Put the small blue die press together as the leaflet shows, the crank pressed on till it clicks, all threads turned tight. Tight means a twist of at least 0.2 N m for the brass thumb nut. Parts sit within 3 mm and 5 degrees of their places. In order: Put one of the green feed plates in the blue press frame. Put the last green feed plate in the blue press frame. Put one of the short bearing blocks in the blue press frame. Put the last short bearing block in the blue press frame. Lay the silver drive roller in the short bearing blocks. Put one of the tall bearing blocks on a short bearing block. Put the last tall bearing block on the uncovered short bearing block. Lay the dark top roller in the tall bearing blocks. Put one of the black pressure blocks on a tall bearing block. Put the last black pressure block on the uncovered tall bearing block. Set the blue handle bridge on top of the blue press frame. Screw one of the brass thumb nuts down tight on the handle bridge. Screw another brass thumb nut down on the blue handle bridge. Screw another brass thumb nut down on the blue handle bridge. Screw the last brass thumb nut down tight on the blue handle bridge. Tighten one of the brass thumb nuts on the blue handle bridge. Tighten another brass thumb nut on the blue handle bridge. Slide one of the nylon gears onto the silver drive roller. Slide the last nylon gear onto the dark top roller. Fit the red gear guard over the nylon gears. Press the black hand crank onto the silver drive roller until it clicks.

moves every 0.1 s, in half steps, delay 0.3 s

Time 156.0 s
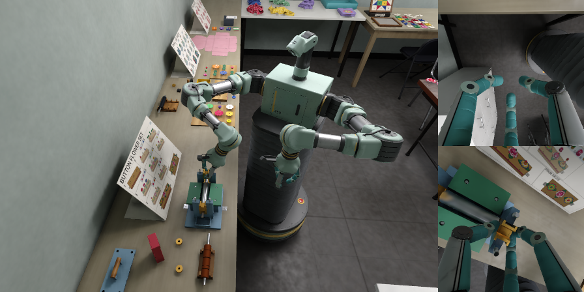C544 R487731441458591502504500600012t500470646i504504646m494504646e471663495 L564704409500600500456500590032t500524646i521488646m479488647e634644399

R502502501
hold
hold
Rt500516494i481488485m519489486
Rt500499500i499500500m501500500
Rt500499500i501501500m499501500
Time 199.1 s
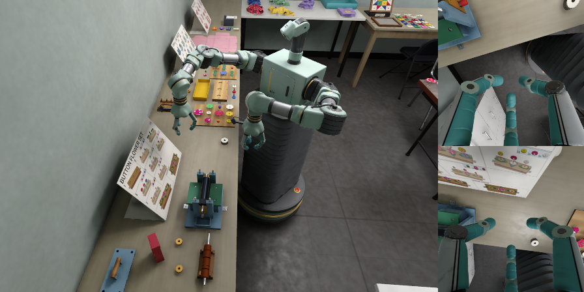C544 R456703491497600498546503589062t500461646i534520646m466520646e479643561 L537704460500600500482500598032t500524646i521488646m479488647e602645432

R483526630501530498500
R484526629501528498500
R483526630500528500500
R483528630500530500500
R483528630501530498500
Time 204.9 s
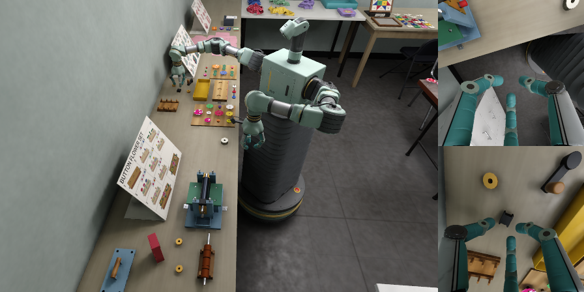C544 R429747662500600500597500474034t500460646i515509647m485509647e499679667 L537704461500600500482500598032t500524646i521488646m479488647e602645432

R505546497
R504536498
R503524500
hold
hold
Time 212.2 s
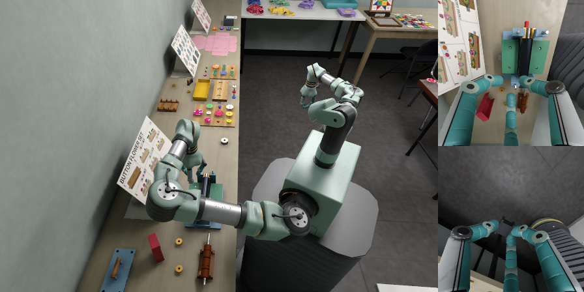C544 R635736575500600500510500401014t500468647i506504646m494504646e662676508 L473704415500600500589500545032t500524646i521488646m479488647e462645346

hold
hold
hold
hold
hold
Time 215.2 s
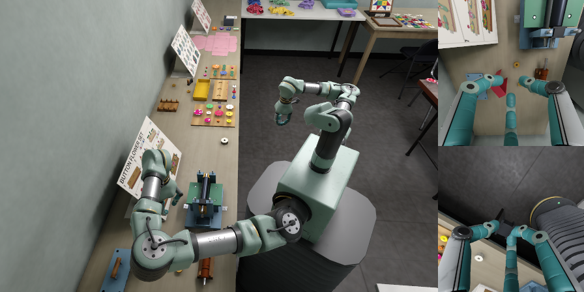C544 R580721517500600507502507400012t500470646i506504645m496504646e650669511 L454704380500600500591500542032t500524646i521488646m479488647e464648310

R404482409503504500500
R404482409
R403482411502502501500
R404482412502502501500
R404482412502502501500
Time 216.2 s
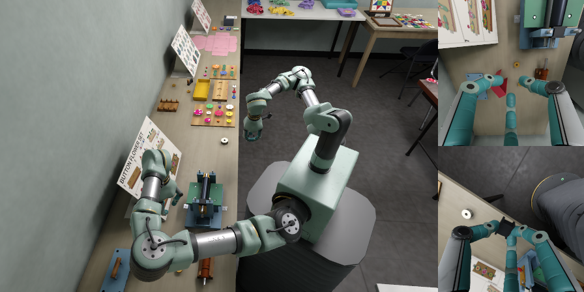C544 R536714478500599512498512401012t500470646i506504645m496504646e588653517 L454705380500600500591500542032t500524646i521488646m479488647e464648310

R406484413503502500500
R406484413503502503500
R406482413503502503500
R406482413503502503500
R407482415
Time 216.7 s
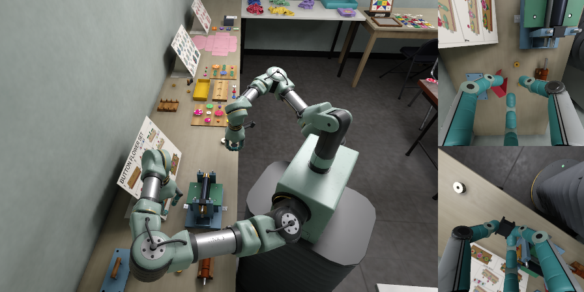C544 R516711460501599514496514401012t500470646i506504645m496504646e564649507 L454705380500600500591500542032t500524646i521488646m479488647e464648310

R407486415502502501500
R413494420503502500500
R432518436
R453542454503502503500
R476556476
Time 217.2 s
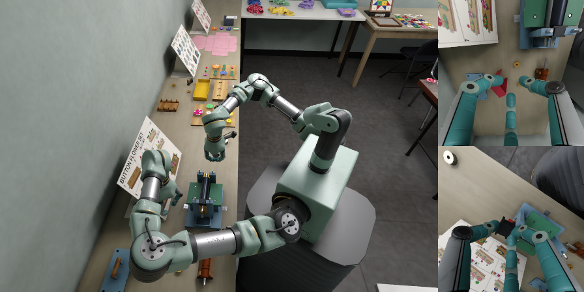C544 R493708439502599516495517402012t500470646i506504645m496504646e538645482 L453705380500600500591500542032t500524646i521488646m479488647e464648310

R492558491
R500550500
R504538501
R504522501
hold
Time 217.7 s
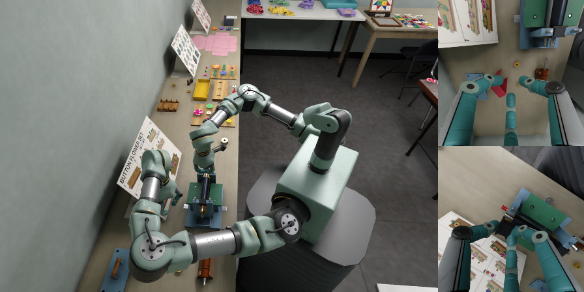C544 R486719433501598518494518402012t500470646i506504645m496504646e531653476 L454705380500600500591500542032t500524646i521488646m479488647e464648310

R503500500
hold
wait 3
R505498504 L505496504
hold
hold
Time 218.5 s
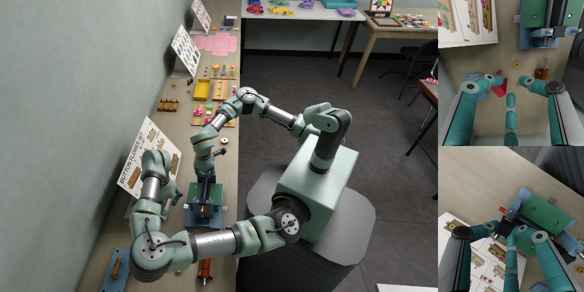C544 R486722433501598518494518402012t500470646i506504645m496504646e531655476 L454705380500600500591500542032t500524646i521488646m479488647e464648310

hold
R504498501
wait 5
R500500500501502498500
R500504500503504500500
R501506498
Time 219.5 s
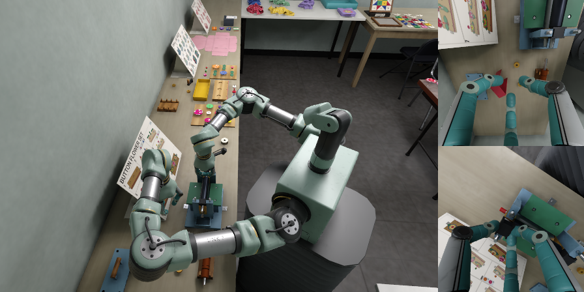C544 R486723433501598518494518402012t500470646i506504645m496504646e531655476 L454704380500600500591500542032t500524646i521488646m479488647e463648310

R503506500
R503506500
R503506500
R503504503
R503502505
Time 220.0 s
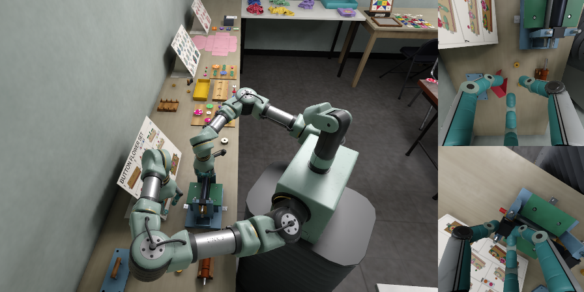C544 R486724433502598519492519402012t500470646i506504645m496504646e530656475 L454704380500600500591500542032t500524646i521488646m479488647e463648310

R503502508497500500500
R503502505493500499500
R503502505483500501500
R505504507476500503500
R505506507476500503500
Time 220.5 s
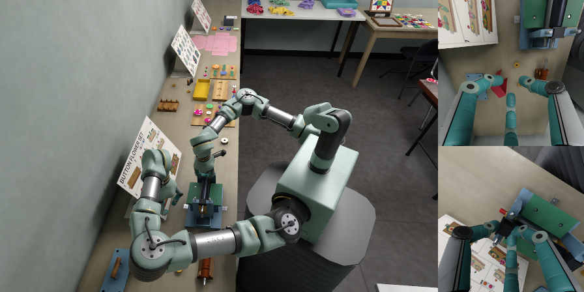C544 R486726434502598517492517402012t500470646i506504645m496504646e531657477 L454704380500600500591500542032t500524646i521488646m479488647e463648310

R505506504480500501500
hold
hold
R503500500
hold
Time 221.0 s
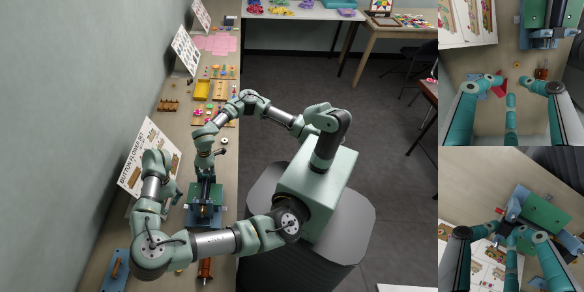C544 R486727434500600503492503400012t500470646i506504645m496504646e534662483 L454704380500600500591500542032t500524646i521488646m479488647e463648310

hold
Rt500514495i485491489m516490489 L500482497500494500500
Rt500501500i499500500m501500500 L494470492500484500500
Rt500499500i501501500m499501500 L480480483500464500500
Rt500498500i502501500m498501500 L468506473500444500500
R503500500t500497499i503501499m497501499 L458528466500430500500
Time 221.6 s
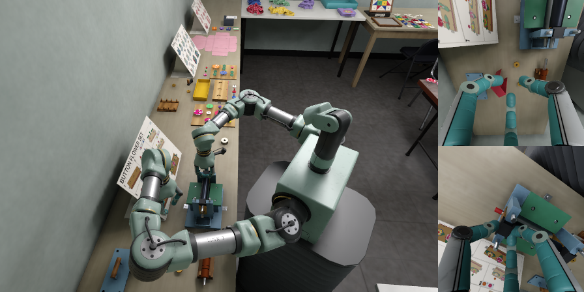C544 R486727434501600502492502400014t500469646i507504646m495504646e534663484 L453702380500600500589500545032t500524646i521488646m479488647e464647310

Rt500492500i510505500m489506500 L453534462500424500500
Rt500482500i523513501m471515500 L453534462499422502500
R504494501t500487500m472515500 L456532462499422502500
R504480501t500494500m482509500 L456532462499422502500
R504466501t500503500m494503500 L456532462500422500500
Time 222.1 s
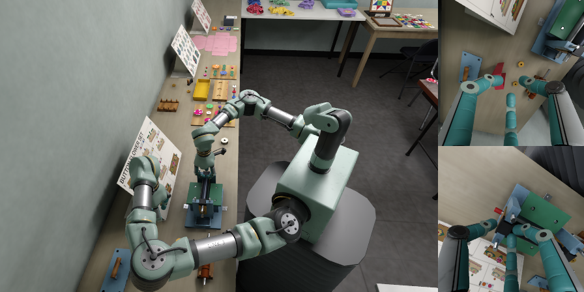C544 R486727434501600502492502400027t500463646i512507646m489508646e534663484 L445706373501600500561499579032t500524646i521488646m479488647e464650306

R503462500t500506501m500500501 L456534462500422500500
R503466500t500507501 L453534462500422503500
R503478500t500507500 L453534462499424502500
Rt500506500 L453534462499424502500
L455534464500424500500
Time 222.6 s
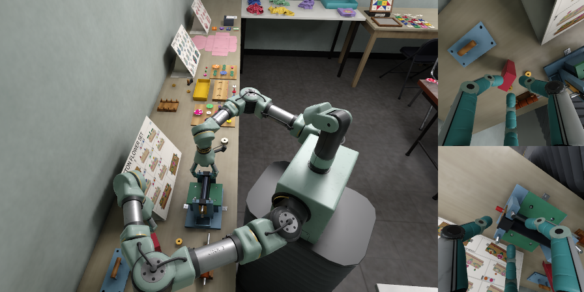C544 R486722434501600502492502400061t500457647i531518647m468519647e535660484 L433715364501600500499500600032t500524646i521488646m479488647e465658301

L455534464500422503500
L456532462500422503500
L456532462499422502500
L455532461500422500500
L455534464500422500500
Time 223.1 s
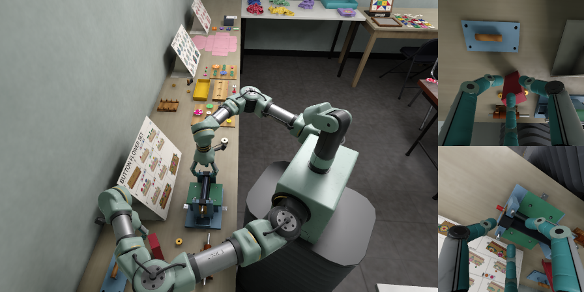C544 R486721434501600502492502400057t500463647i531518647m468519647e535659484 L422724355500600500442500582032t500524646i521488646m479488647e465664299

L455534464499424502500
L455534464499424502500
L459536465499430502500
L465540470500438503500
L480540480500460503500
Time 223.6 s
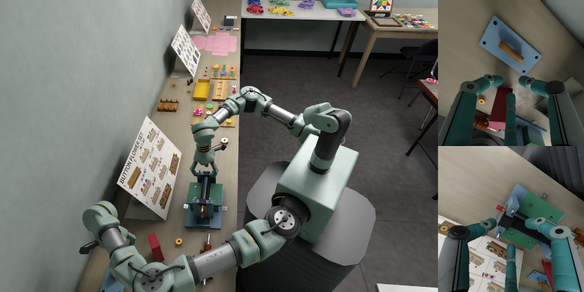C544 R486720434501600502492502400057t500463647i531518647m468519647e535659484 L412731347501600500408501540032t500524646i521488646m479488647e465667299

L492534491
L501520498500496500500
L503506500500500500500
hold
hold
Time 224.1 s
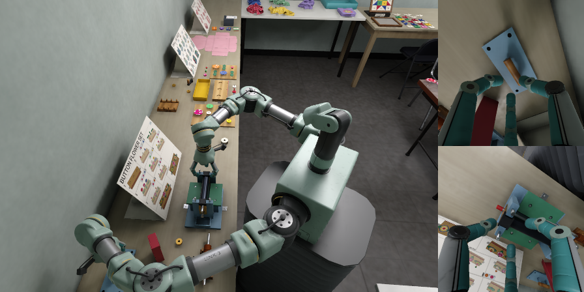C544 R486721434501600502492502400057t500463647i531518647m468519647e535659484 L406740342500600500400500506032t500524646i521488646m479488647e464672301

Lt500513500i494503500m506504500
hold
Lm505503500
hold
Li499501500
hold
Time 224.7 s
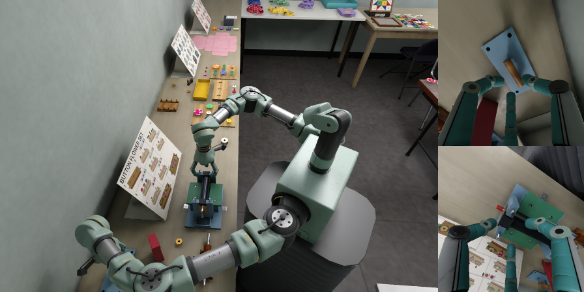C544 R486720434501600502492502400057t500463647i531518647m468519647e535659484 L406741342500600500400500506033t500535646i517490647m484491647e464673301

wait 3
L503518500
L503536500
L503550500
L503548500
L503536500
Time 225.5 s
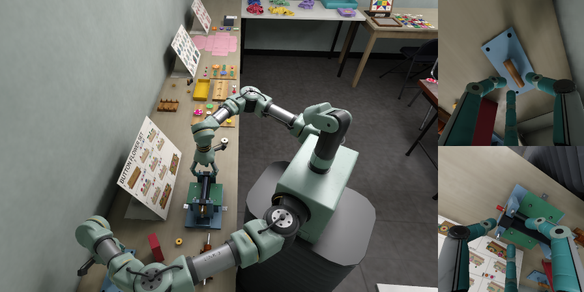C544 R486720434501600502492502400057t500463647i531518647m468519647e535659484 L406744342500600500400500507032t500537646i515491647m485491647e464674302

L503524500
L504510501
hold
hold
hold
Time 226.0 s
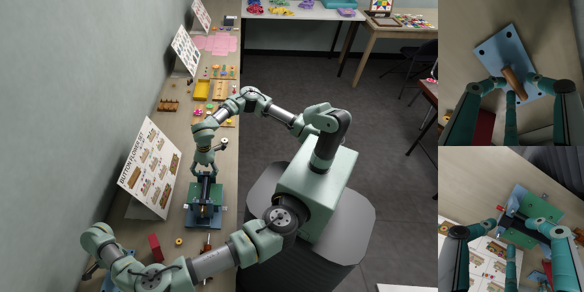C544 R486721434501600502492502400057t500463647i531518647m468519647e535659484 L406752342500600500400500507032t500537646i515491647m485491647e463678302

Lt500497500i496502500m504502500
Lt500496500
Li496502500m505503500
Lt500496501i495503500m505503500
Lt500496501m505503500
Lt500496501i495503500m505503500
Lt500494500i495503500m506503500
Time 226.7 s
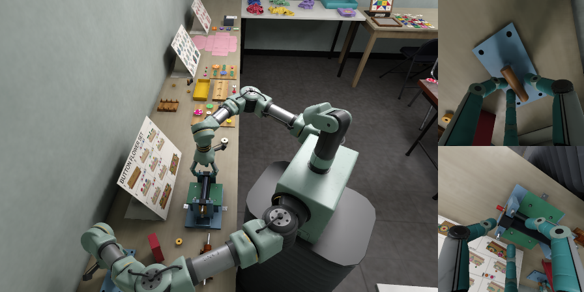C544 R486721434501600502492502400057t500463647i531518647m468519647e535659484 L406752342500600500400500507025t500534646i512493647m488493647e463678302

Lt500494499i495503499m505503499
Lt500493499i496503499
Lt500495498i493504496m508505495
Lt500485494i481511487m520512486
Lt500476488i471517475m530518474
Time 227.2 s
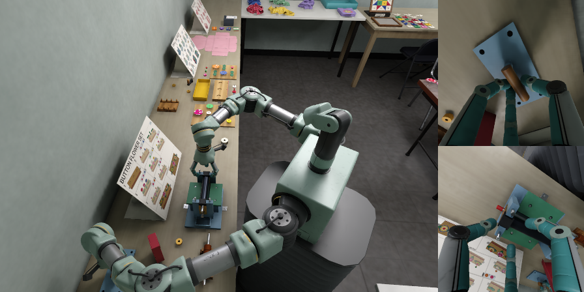C544 R486721434501600502492502400057t500463647i531518647m468519647e535659484 L406752342500600500400500507012t500526647i507496648m494496648e463678302

Lt500473486i468519470m532519469
Lm532519470
hold
hold
hold
hold
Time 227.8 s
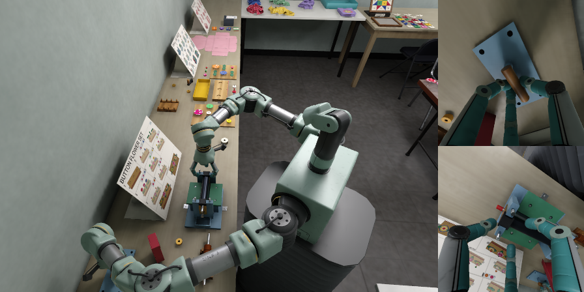C544 R486721434501600502492502400057t500463647i531518647m468519647e535659484 L406752342500600500400500507008t500524646i505497646m496497647e463678302

L503490500
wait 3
R506478505 L504470501
R512460513 L504442501
R533450539e508480507 L504406501e498456499
R554458563e551476552 L504382501
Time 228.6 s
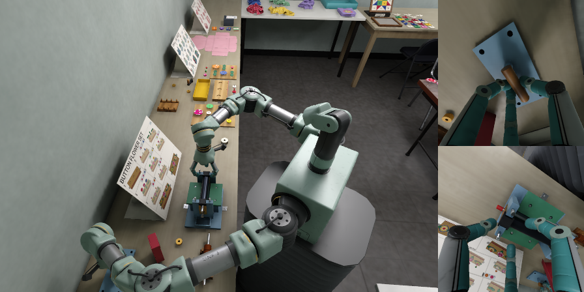C544 R486720434501600502492502400057t500463647i531518647m468519647e535658484 L406752342500600500400500507008t500524646i505497646m496497647e463678302

R570464584e572482573 L509368505
R575464594e582478576 L514362512
R576466595e586478569 L529372525
R575468591e588480563 L544382538
R570470584 L564404555
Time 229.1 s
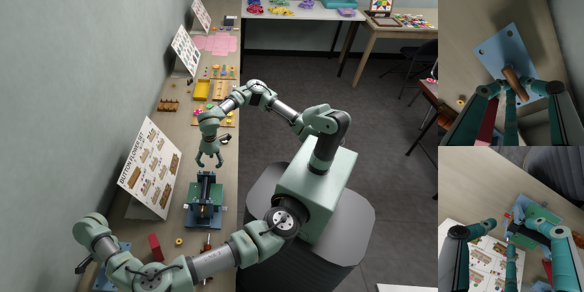C544 R493712444500600502492502400057t500463647i531518647m468519647e544654492 L406733342500600500400500507008t500524646i505497646m496497647e464668301

R561472574 L577424570
R547480556 L590452583
R531486537 L596472588
R518494519 L600488589
R509496508 L600494589
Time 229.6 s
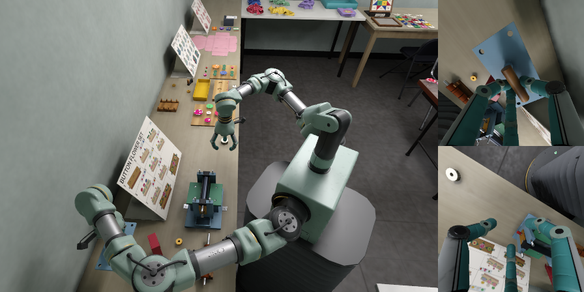C544 R509705465500600502492502400057t500463647i531518647m468519647e566649508 L418709353500600500400500507008t500524646i505497646m496497647e465657301

L600496589
L599494591
L602496590
L600494592
L600496589
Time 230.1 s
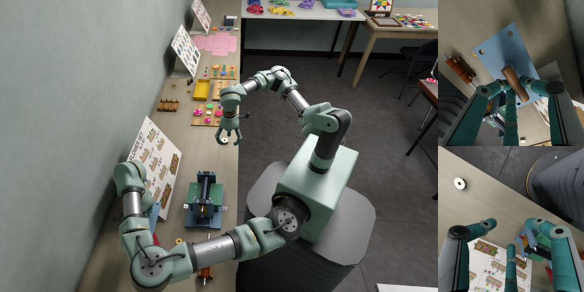C544 R512704469501600502492502400057t500463647i531518647m468519647e569648509 L439707373500600499400500507008t500524646i505497646m496497647e462657309

L599496591
L600496589
L600496589
L600496589
L599496588
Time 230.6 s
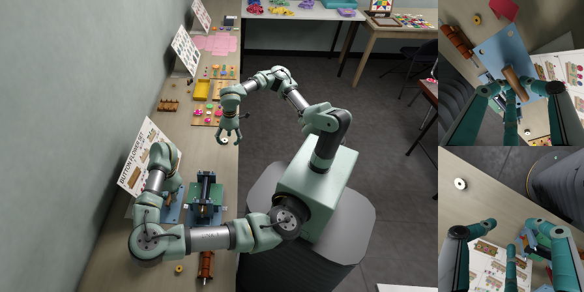C544 R512704469501600502492502400057t500463647i531518647m468519647e569648509 L461707394500600499400500507008t500524646i505497646m496497647e457657327

L594496584
L583498575
L559506551
L533514529
L513512509
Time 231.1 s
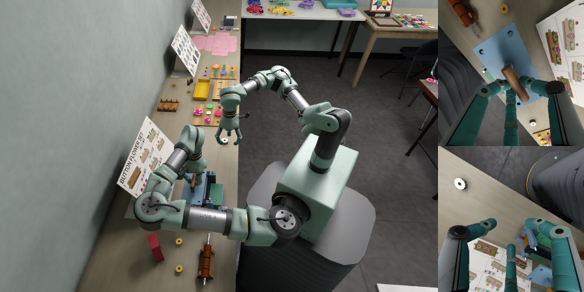C544 R512704469501600502492502400057t500463647i531518647m468519647e569648509 L482707414500600499400500507008t500524646i505497646m496497647e457657352

hold
hold
hold
hold
hold
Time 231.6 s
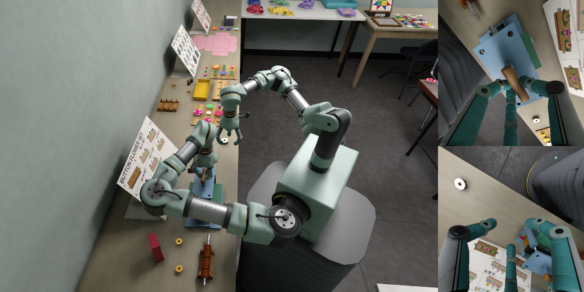C544 R512704469501600502492502400057t500463647i531518647m468519647e569648509 L488710419500600500400500506008t500524646i505497646m496497647e457659357

hold
L501498496
R500498497 L501500496
hold
L500498497
hold
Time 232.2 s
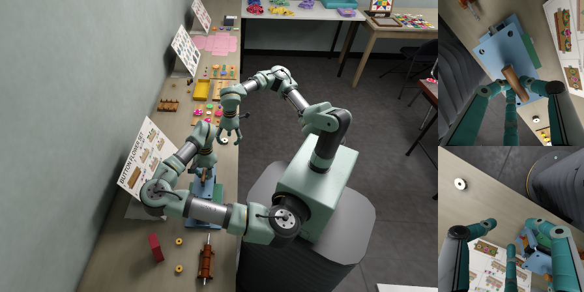C544 R512704469501600502492502400057t500463647i531518647m468519647e569648509 L488710419500600500400500507008t500524646i505497646m496497647e457659357

R503496497 L501496498
hold
hold
hold
hold
hold
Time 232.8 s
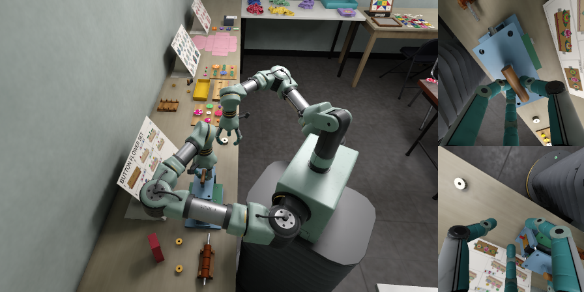C544 R512704469501600502492502400057t500463647i531518647m468519647e568648509 L488710419500600500400500507008t500524646i505497646m496497647e457659357

L504496498502498501500
L507500498
L507506498502498501500
L504510498
L501512498
L501512498
L501512498
L501512498
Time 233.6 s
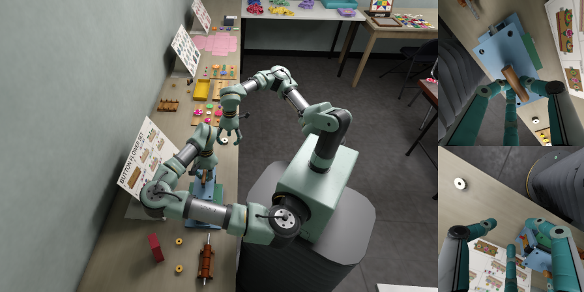C544 R512704469501600502492502400057t500463647i531518647m468519647e568648509 L488712419500600500400500505008t500524646i506497646m496497647e457661357

L501514498
L503514497
L504512498
L503508500
hold
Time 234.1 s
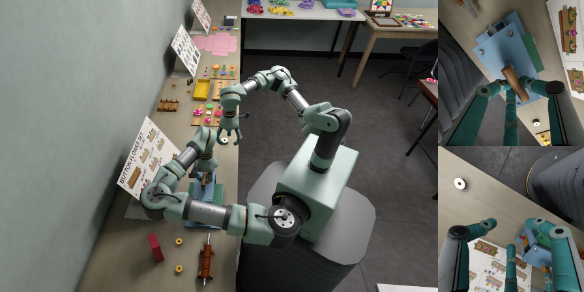C544 R512704469501600502492502400057t500463647i531518647m468519647e568648509 L488716419500600500400500505008t500524646i505497646m496497647e457663357

L501498498
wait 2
L501500498t500486495i482510488m518510488
L501498498t500501500i499500500m501500500
Lt500502500i501499500m499499500
Lt500503500i502499500m498499500
Lt500503500i503499499m497499499
Lt500507500i509495499m491495499
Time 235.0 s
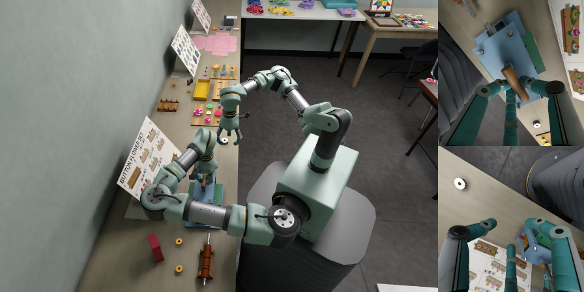C544 R512704469501600502492502400057t500463647i531518647m468519647e568648509 L488718419499600500400499505011t500526647i506496647m495496648e456665357

Lt500511500i519489499m479488499
Lt500507500m480489499
Lt500502500i512493500m487493500
Lt500496500
Lt500494500
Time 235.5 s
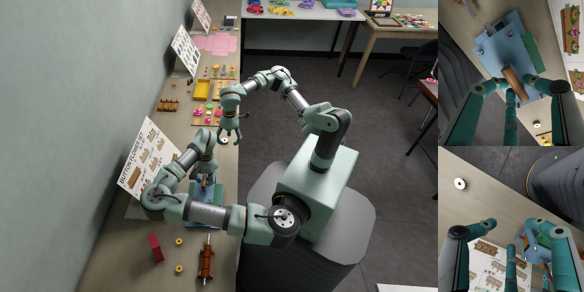C544 R512704469501600502492502400057t500463647i531518647m468519647e568648509 L488718419499600500400499505035t500536646i518490646m482489647e456665357

Lt500494500
hold
hold
L503496497
hold
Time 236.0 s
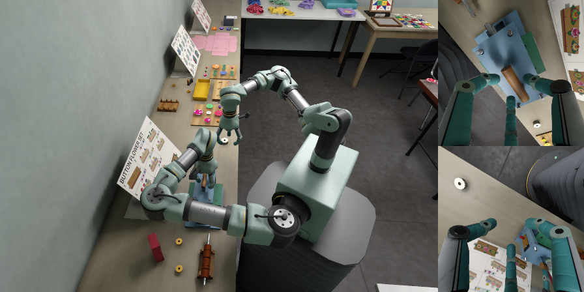C544 R512704469501600502492502400057t500463647i531518647m468519647e568648509 L488718419499600500400499505045t500531646i526485646m474485646e456665357

L501484498
L501464498
L493450483500492500500
L477448459500480500500
L459464428500466500500
L443488403500456500500
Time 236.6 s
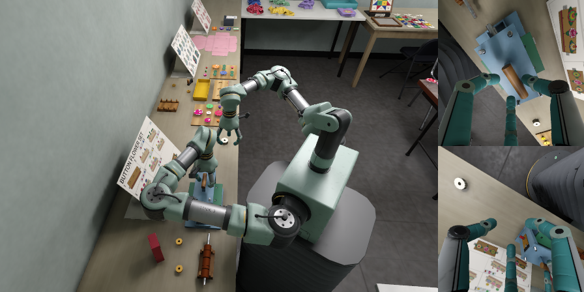C544 R512704469501600502492502400057t500463647i531518647m468519647e568648509 L488713418499600500400499504044t500530646i526485646m474485646e457662356

L435508388500450500500
L431518385500448500500
L431520385498446499500
L434524387498448499500
L440532395498450499500
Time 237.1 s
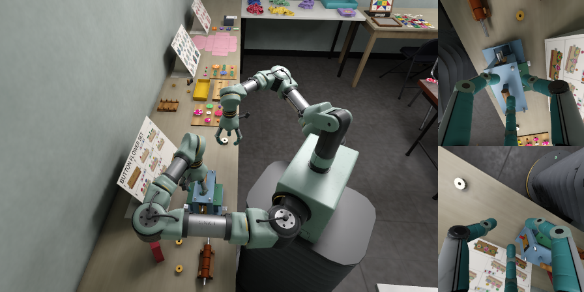C544 R512704468501600502492502400057t500463647i531518647m468519647e568648509 L476711398499600501404500472044t500530646i526485646m474485646e456662332

L446548406499456502500
L458564427499466502500
L469578447499474502500
L482584466500484500500
L490584481
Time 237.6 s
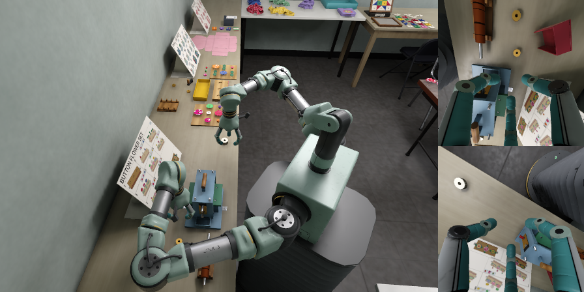C544 R512704468501600502492502400057t500463647i531518647m468519647e568648509 L463718377500600500419500442044t500530646i526485646m474485646e460667310

L497582492
L501580498
L503572500
L504556501
L503536500
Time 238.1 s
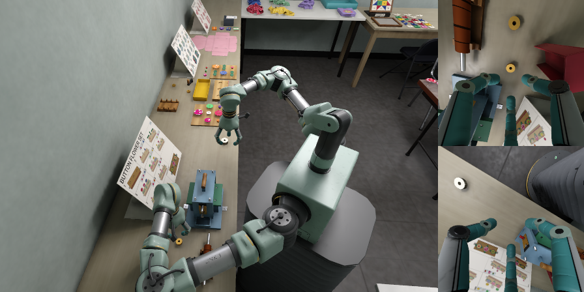C544 R512704468501600502492502400057t500463647i531518647m468519647e568648509 L459737371501600500425501434044t500530646i526485646m474485646e464677301

hold
hold
L503498500500498500500
hold
hold
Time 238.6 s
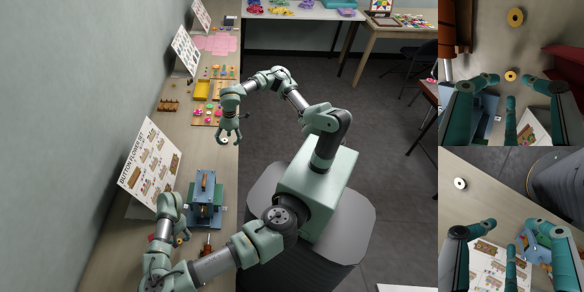C544 R512704468501600502492502400057t500463647i531518647m468519647e568648509 L459748371500600500425500434044t500530646i526485646m474485646e464682301

hold
hold
hold
L503496503
hold
L503496503
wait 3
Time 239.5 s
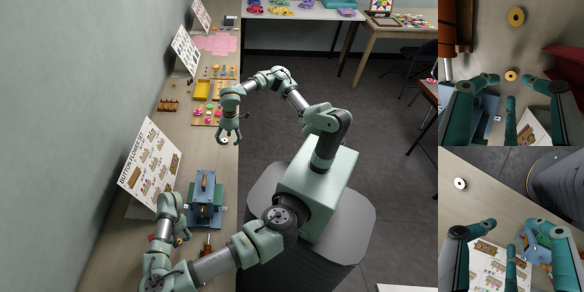C544 R512704468501600502492502400057t500463647i531518647m468519647e568648509 L459748371501600500425501434044t500530646i526485646m474485646e464682301

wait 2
L503516500500500503500
L504536498
L506550500
L503548500
L503538500
L503524500
